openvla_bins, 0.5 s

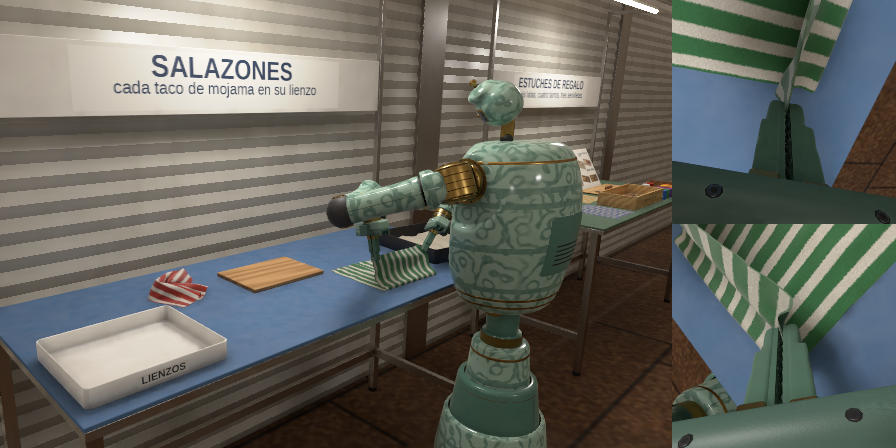R 318 87 2010, -50 85 -18, -17 11 98, 2. L 130 109 1844, 12 99 8, 69 -2 -72, 2. Base. Camera 643, 2 -97 -24

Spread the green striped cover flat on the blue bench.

119 139 141 97 173 113 1 116 142 144 111 131 113 0 128 128 128
